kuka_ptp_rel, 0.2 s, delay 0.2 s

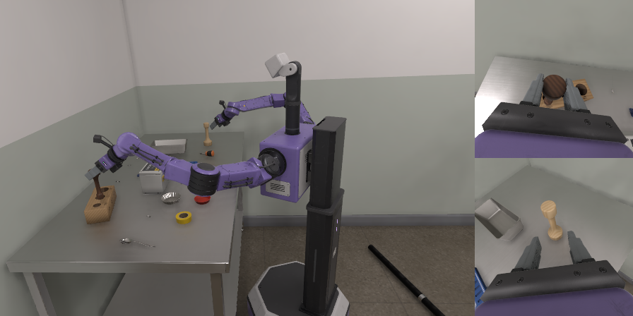R joints 131 51 53 100 47 67 53, 667 -304 146, 76 -19 -62, -24 -97 0, 54. L joints 141 75 50 85 54 62 20, 634 578 201, 76 32 -57, 38 -92 0, 41. Torso joints 620. Base. Camera -412 1219 677, 48 -79 -38, -86 -51 -4

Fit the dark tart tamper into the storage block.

R: PTP_REL {A1 -0.11, A2 -0.06, A3 0.01, A4 -0.15, A5 0.05, A6 -0.09, A7 -0.02}
L: PTP_REL {A1 -0.67, A2 0.15, A3 -0.31, A4 0.30, A5 -0.34, A6 -0.95, A7 1.07}
L: GRIP(30.6)
